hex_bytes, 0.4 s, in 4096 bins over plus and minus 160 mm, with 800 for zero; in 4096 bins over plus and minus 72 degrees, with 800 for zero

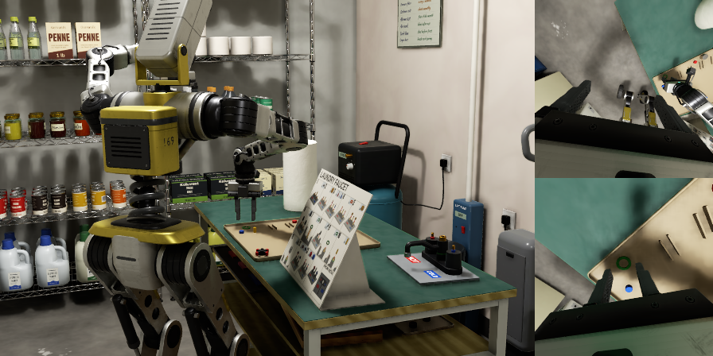R -83 537 2074, -1 100 -1, 98 0 -18, 41. L -312 172 2227, 0 100 0, 91 0 -41, 110. Base. Camera 581, 0 19 98, 100 2 0

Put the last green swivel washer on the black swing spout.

8097F08B580080180EA0B800800800800800800000800800800
